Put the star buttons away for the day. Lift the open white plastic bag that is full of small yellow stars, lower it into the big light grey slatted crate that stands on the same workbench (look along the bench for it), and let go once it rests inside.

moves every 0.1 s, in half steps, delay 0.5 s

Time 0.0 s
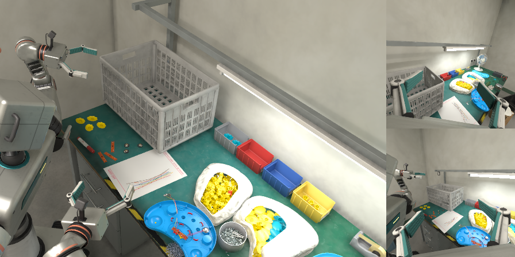C541 R455714430520513597596480482144e427784340 L415705582599515496494511401144e344769625

hold
R497492501e492490491 L497494501e485498495
R494478500501500498500e478466476 L494482500501500498500e456490488
R489458501499500496500e461440464 L489464501e430474481
R487438500e452416461 L485446499499500496500e418454479
R490426499e449402464 L489430501e419432484
R496430499e452408474 L494432500e430428488
R501438498e456418481 L500436500e442428491
R504446499e458426486 L503442499e451432495
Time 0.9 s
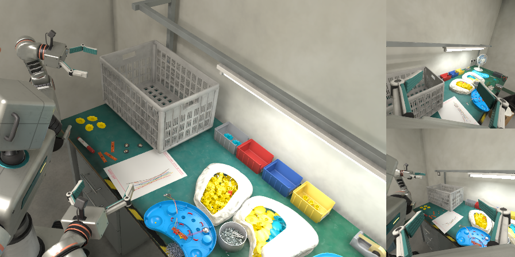C541 R455712430520513597596480483144e426783339 L415704582599514496495511401144e342769625

R504446499e462426488 L504442499500500500500e455428496
R504448499e464428488 L504444499e458430494
R506448500e468428489 L504446499e460428495
R506448500501500503500e470428490 L506446500499500502500e458428493
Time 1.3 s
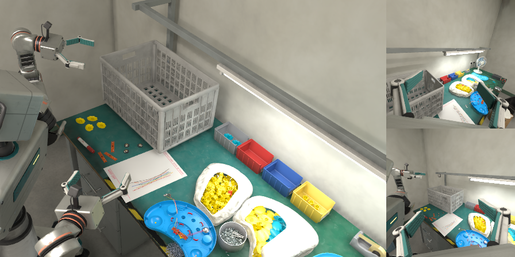C541 R453701430520513597596478483144e419769334 L413694582599513496495511401144e330760622

R508452501e472430491 L506448500e457426490
R507456498e470434488 L506452500e454430487
R507468498499502502500e471444486 L507464498e453442482
R507484498e477460488 L507480498501500503500e459460482
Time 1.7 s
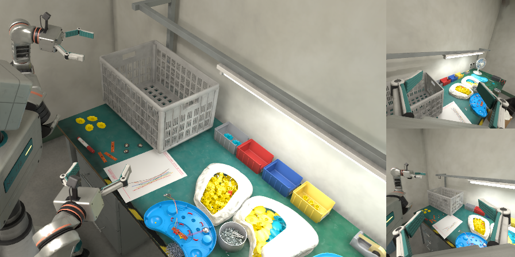C541 R454694430520513597596478483144e413758332 L413686582599513496495511401144e323749621

Re486478491 Le473478487
R504500501499500502500
R502500501 L502498501
hold
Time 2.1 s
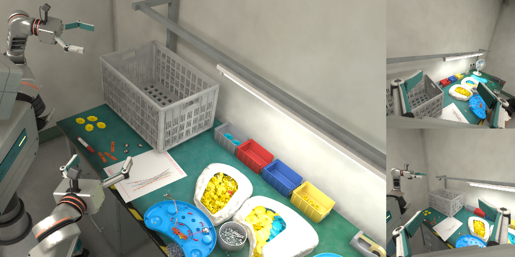C541 R455685430520512597596479483144e409747331 L414677582599514496495511401144e316737620

hold
hold
R500498500 L513502498500504500495
L531508495501508503483
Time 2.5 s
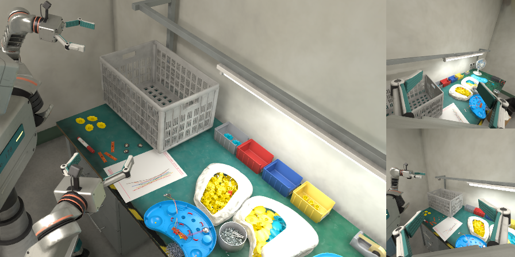C541 R456684430520513597596480482144e406742329 L415676582599515496495511401144e311732618

L558516492502514507500
L582524487503518511470
L607534482504522514500
L622546475505524516490
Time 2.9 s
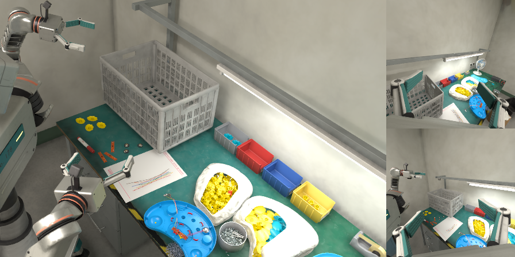C541 R455684430520513597597481483144e406742329 L415675582599515496495511401144e311732618

L628560468506524519500
L628572462506522519491
L626580457506518519500
L623586454509516518493e606470529
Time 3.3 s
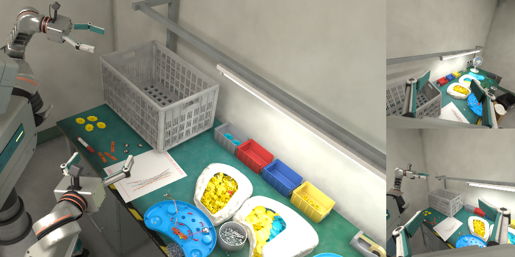C541 R455684430520513597597480483144e406742329 L424678580598519489487512402114e315730621

L619588451509516518500
L616592450509514518492
L612594446509514518500
L610596446509514518494
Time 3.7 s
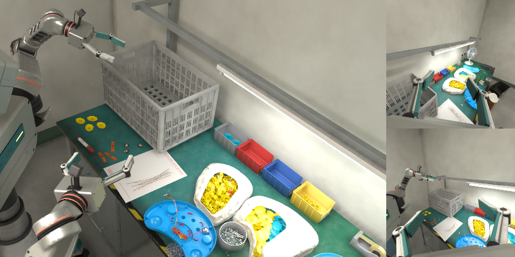C541 R455684430520513597597480483144e406742329 L443687576593529478473513405094e328723626

L607598445510514516500
L605600442511514516493
L600604440513514517500
L596606439513512517493
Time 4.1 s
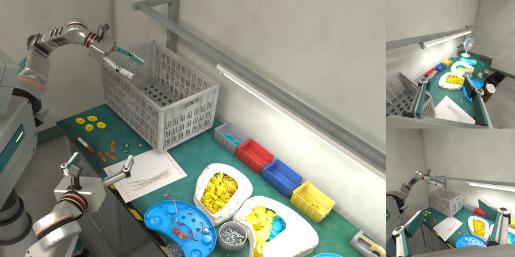C541 R456684430520513597596480482144e406742329 L462700568587539472464514408079e345719630

L593608436513512517500
L589610435515514518493e624538467
L585612433516514516500e619534459
L581612432518516516494
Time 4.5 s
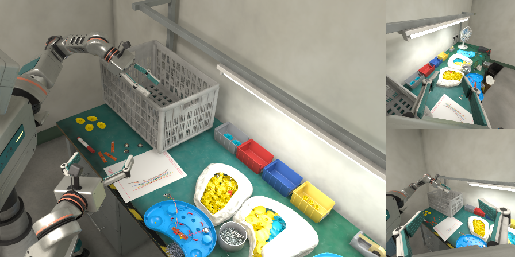C541 R455684430520513597596480482144e406742329 L476713560582548468456515411065e365719631

L576614430518514516500
L574618430518516514494
L572618429518516514500
L570620428518516514493
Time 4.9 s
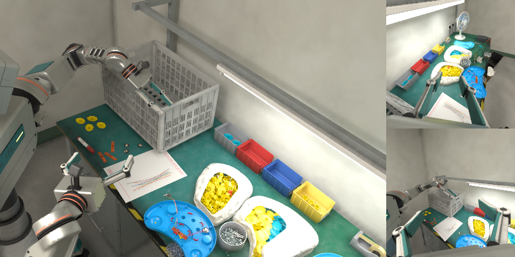C541 R455684430520513597596480482144e406742329 L492732550573559466447517417051e386725627

L568618428518514514500
L567618425518516514494
L566618427520516515500
L566620427520516515493
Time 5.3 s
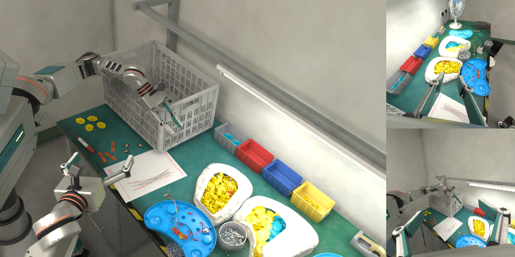C541 R455684430520513597597480483144e406742329 L504749539565568466439520423038e403730620

L565620429519514513500
L565622431517514512500
L564624435515512511500
L562624440514510509500
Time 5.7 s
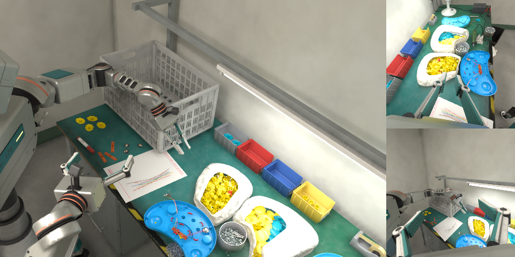C541 R455684430520513597597480483144e406742329 L515768527556576467431521431025e418736609

L556620451511508506500
L548610463506504502497
L538588475
L526566483
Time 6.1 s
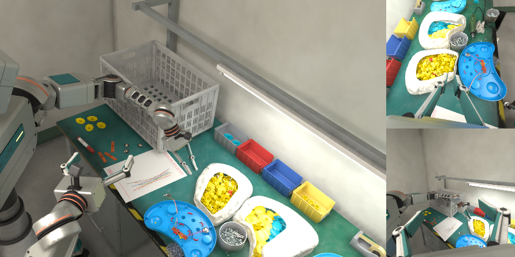C541 R455684430520513597597480483144e406742329 L525786516547583471424522439018e431741594

L518540491
hold
hold
hold
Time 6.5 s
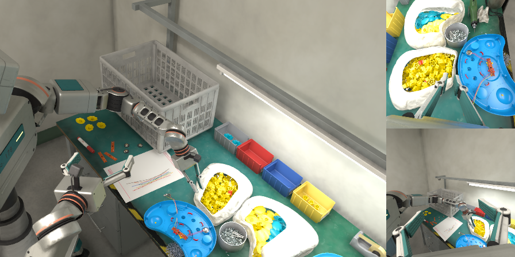C541 R456684430520513597597480483144e406742329 L533804509543587474420522444016e438747579

hold
hold
hold
L506508496
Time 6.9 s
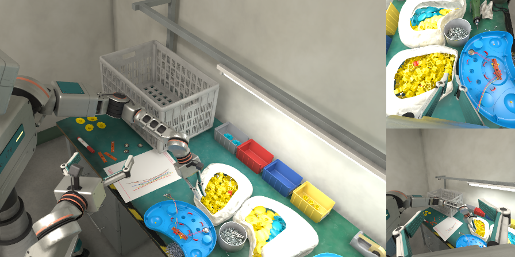C541 R455684430520513597597480483144e406742329 L536811507543586474421523444015e439750574

L512518489500498500500
L520532477500496500500
L526542473500494500500
L528544473
L526542477500496500500
L523538482
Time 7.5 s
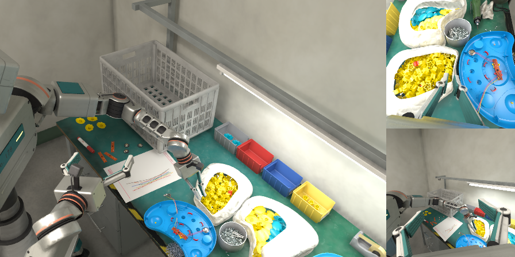C541 R455684430520513597597480483144e406742329 L536812507544586474421523443015e439751574

L520538485
L518536489
L518536489
L518534491
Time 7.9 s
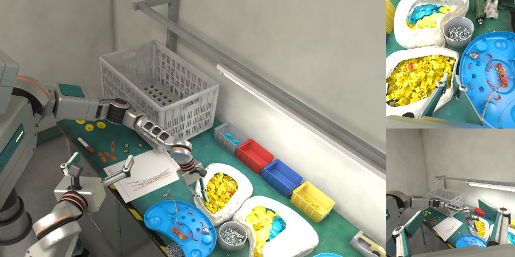C541 R455684430520513597597480483144e406742329 L540817503544586475422523442015e441753567

L518532491
hold
L508514496
hold
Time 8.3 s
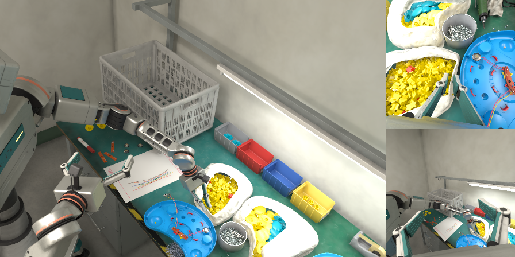C541 R455684430520513597597480483144e406742329 L543823501544586475422522441015e442755560

L502506501500500500492
L502506501500500500492
L502504501500500500492
L500502500500500500495
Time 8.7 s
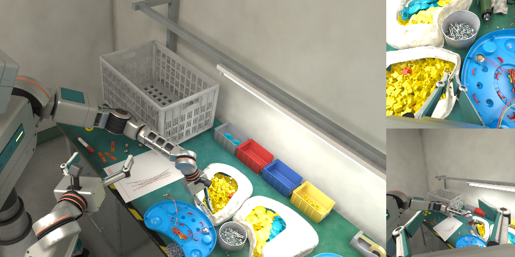C541 R455684430520513597597480483144e406742329 L546827499544586475422522441015e443757554

hold
hold
L501502503
hold
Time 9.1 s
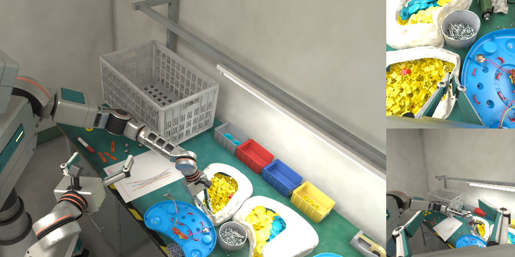C541 R455684430520513597597480483144e406742329 L546828499544586475422522441004e443757553

hold
hold
hold
hold
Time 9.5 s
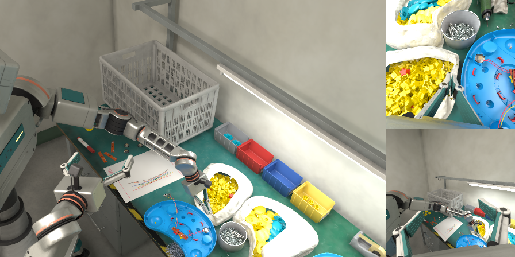C541 R455684430520513597597480483144e406742329 L546828499544586475422522441001e443757553

hold
hold
hold
hold
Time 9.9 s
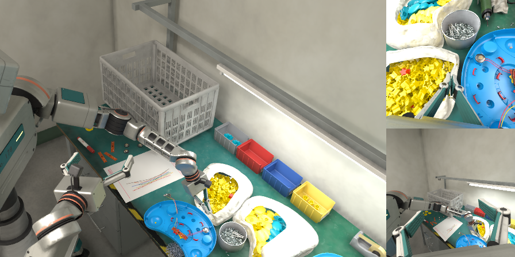C541 R455684430520513597597480483144e406742329 L546828499544586475422522441001e443757553

hold
hold
hold
hold
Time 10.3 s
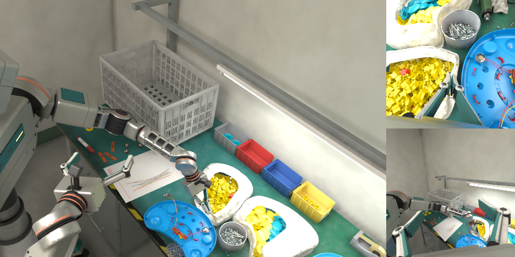C541 R455684430520513597597480483144e406742329 L546828499544586475422522441001e443757553

hold
hold
hold
hold
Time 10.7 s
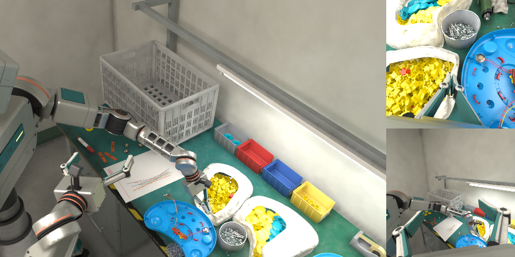C541 R455684430520513597597480483144e406742329 L546828499544586475422522441001e443757553

hold
hold
hold
hold
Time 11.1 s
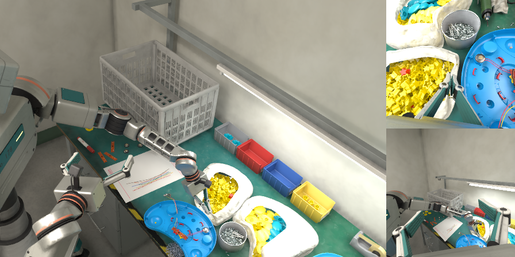C541 R455684430520513597597480483144e406742329 L546828499544586475422522441001e443757553

hold
hold
hold
hold
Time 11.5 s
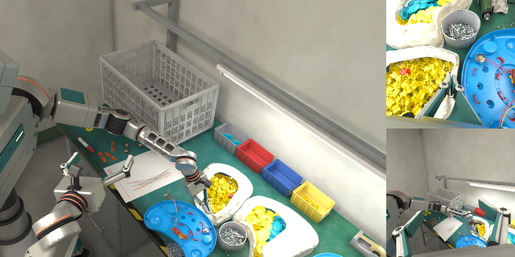C541 R455684430520513597597480483144e406742329 L546828499544586475422522441001e443757553

hold
hold
hold
hold
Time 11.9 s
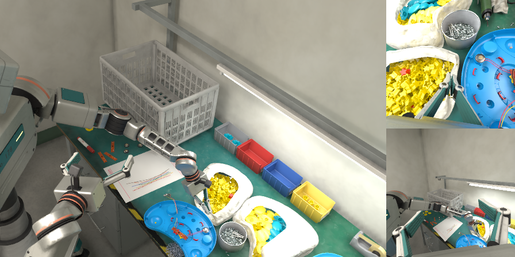C541 R455684430520513597597480483144e406742329 L546828499544586475422522441001e443757553

hold
hold
hold
hold
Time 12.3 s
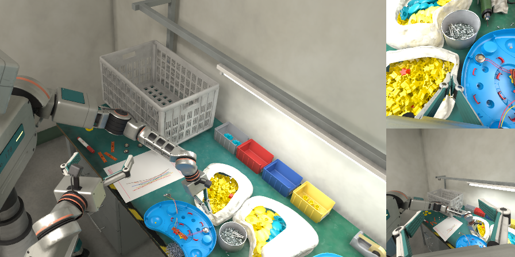C541 R455684430520513597597480483144e406742329 L546828499544586475422522441001e443757553

hold
hold
hold
hold
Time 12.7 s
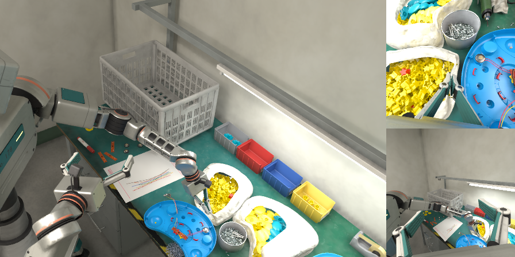C541 R455684430520513597597480483144e406742329 L546828499544586475422522441001e443757553

hold
hold
hold
hold
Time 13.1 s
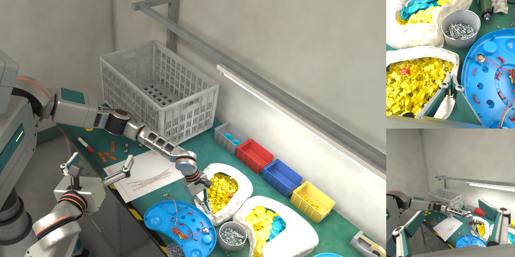C541 R455684430520513597597480483144e406742329 L546828499544586475422522441001e443757553

hold
hold
hold
hold
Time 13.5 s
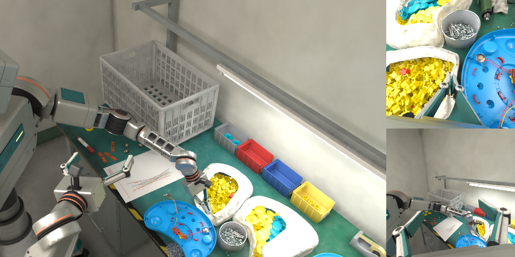C541 R455684430520513597597480483144e406742329 L546828499544586475422522441001e443757553

hold
hold
hold
hold
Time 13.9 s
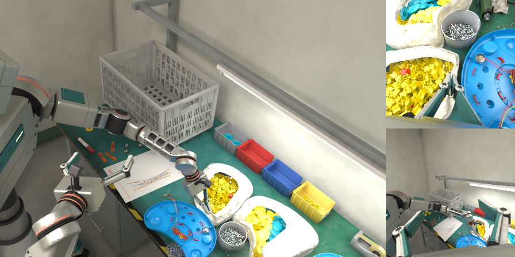C541 R455684430520513597597480483144e406742329 L546828499544586475422522441001e443757553

hold
hold
hold
hold
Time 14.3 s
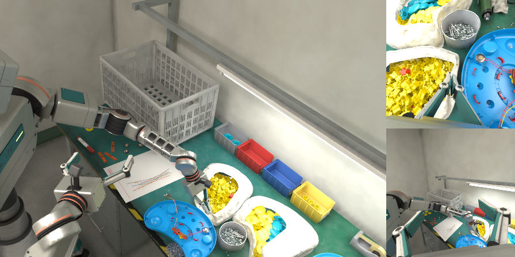C541 R455684430520513597597480483144e406742329 L546828499544586475422522441001e443757553

hold
hold
hold
hold
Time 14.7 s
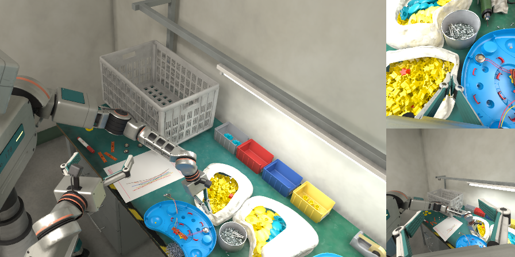C541 R455684430520513597597480483144e406742329 L546828499544586475422522441001e443757553

hold
hold
hold
hold
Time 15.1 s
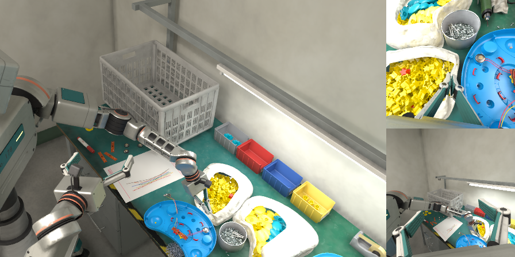C541 R455684430520513597597480483144e406742329 L546828499544586475422522441001e443757553

hold
hold
hold
hold
